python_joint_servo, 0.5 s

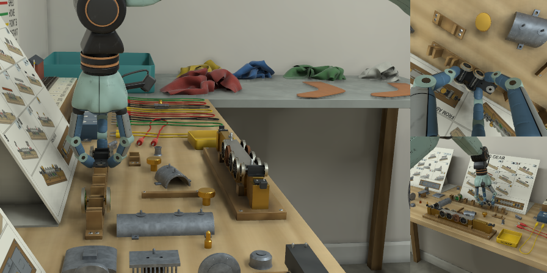R joints -16 49 64 -14 60 -81, 613 135 41, 5 -17 -98, -24 96 -17, 42, tips 0 -46 148, 18 9 148, -18 9 148. Torso joints 272. Base. Camera 340 1053 304, 10 -97 -23, -99 -11 3
arm.servo_j([-0.279, 0.853, 1.112, -0.248, 1.049, -1.412])
arm.gripper.move(0.042)
arm.move_thumb(0.000, -0.046, 0.148)
arm.move_index(0.018, 0.009, 0.148)
arm.move_middle(-0.018, 0.009, 0.148)
torso.move(0.272)
base.move(0.000, 0.000, 0.000)

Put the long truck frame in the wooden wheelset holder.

arm.gripper.move(0.058)
arm.move_thumb(0.000, -0.058, 0.148)
arm.move_index(0.033, 0.019, 0.147)
arm.move_middle(-0.033, 0.019, 0.147)
